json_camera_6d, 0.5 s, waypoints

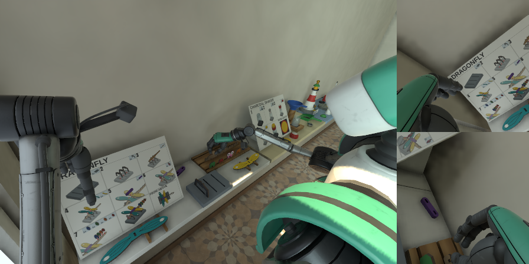R 81 104 960, -32 74 60, -93 -35 -6, 13, tips 15 33 124, 24 61 125, 6 61 125, -10 40 66, -21 39 59. L -240 102 381, -4 86 51, 63 42 -65, 96, tips 15 12 123, 21 -106 124, 4 -106 125, -13 -107 122, -28 -104 102. Base. Camera 1498, 4 -86 -51
{"right": {"position": [0.081, 0.104, 0.960], "rotation": [-0.160, 0.579, -0.800, -0.935, -0.349, -0.065], "gripper": 0.013, "thumb": [0.015, 0.033, 0.124], "index": [0.024, 0.061, 0.125], "middle": [0.006, 0.061, 0.125], "ring": [-0.010, 0.040, 0.066], "little": [-0.021, 0.039, 0.059]}, "left": {"position": [-0.240, 0.102, 0.381], "rotation": [0.773, -0.300, 0.559, 0.633, 0.420, -0.650], "gripper": 0.096, "thumb": [0.015, 0.012, 0.123], "index": [0.021, -0.106, 0.124], "middle": [0.004, -0.106, 0.125], "ring": [-0.013, -0.107, 0.122], "little": [-0.028, -0.104, 0.102]}, "base": [0.000, 0.000, 0.000]}

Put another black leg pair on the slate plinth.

{"right": {"position": [0.122, 0.044, 1.063], "rotation": [-0.667, 0.391, -0.634, -0.667, -0.694, 0.273], "gripper": 0.013, "thumb": [0.015, 0.033, 0.125], "index": [0.024, 0.061, 0.125], "middle": [0.006, 0.061, 0.125], "ring": [-0.010, 0.040, 0.065], "little": [-0.021, 0.039, 0.060]}, "left": {"position": [-0.240, 0.102, 0.381], "rotation": [0.773, -0.300, 0.559, 0.633, 0.420, -0.650], "gripper": 0.096, "thumb": [0.015, 0.012, 0.123], "index": [0.021, -0.106, 0.124], "middle": [0.004, -0.106, 0.125], "ring": [-0.013, -0.107, 0.122], "little": [-0.028, -0.104, 0.102]}, "base": [0.000, 0.000, 0.000]}
